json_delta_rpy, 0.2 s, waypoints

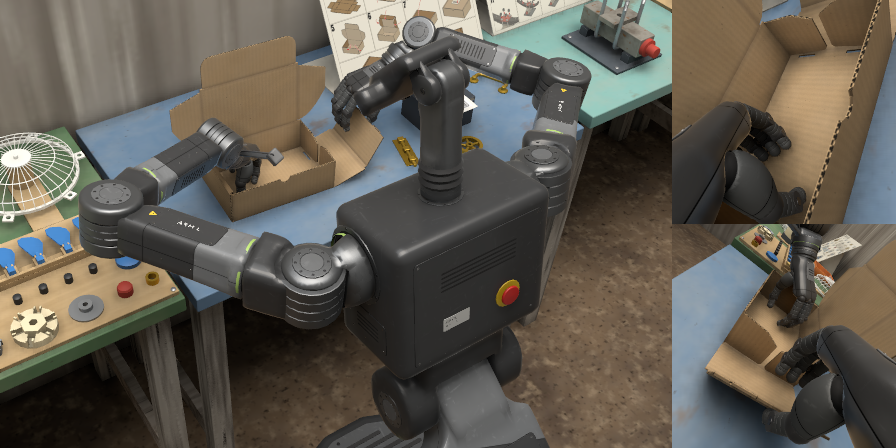R 533 -187 83, 2 26 -97, 7 96 26, 37, tips 15 20 125, 21 72 126, 4 72 125, -12 73 121, -28 75 109. L 540 71 17, 0 -1 -100, -69 72 -1, 43, tips 14 -17 124, 21 -75 125, 4 -75 125, -12 -77 122, -27 -79 109. Base. Camera -655 684 1211, 59 -41 -69, -55 -84 3

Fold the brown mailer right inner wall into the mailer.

{"right": {"position": {"x": 1.8, "y": 28.7, "z": 31.7}, "rotation": {"roll": 0.2, "pitch": -0.1, "yaw": 0.0}, "grip": 0.37, "thumb": {"thumb_x": 0.4, "thumb_y": 1.5, "thumb_z": -0.5}, "index": {"index_x": 0.1, "index_y": 0.4, "index_z": -0.4}, "middle": {"middle_x": 0.0, "middle_y": 0.9, "middle_z": 0.3}, "little": {"little_x": 0.1, "little_y": -0.1, "little_z": 0.0}}, "left": {"position": {"x": -1.2, "y": 1.9, "z": -9.8}, "rotation": {"roll": 0.2, "pitch": 0.0, "yaw": -0.4}, "grip": 0.41, "thumb": {"thumb_x": 1.0, "thumb_y": -3.4, "thumb_z": 0.0}, "index": {"index_x": -0.1, "index_y": -1.3, "index_z": 0.3}, "middle": {"middle_x": 0.0, "middle_y": -0.2, "middle_z": 0.0}, "ring": {"ring_x": 0.0, "ring_y": 0.2, "ring_z": 0.0}, "little": {"little_x": -0.1, "little_y": 0.6, "little_z": -0.1}}, "base": {"forward": 0.0, "left": 0.1, "turn_left": 0.0}}
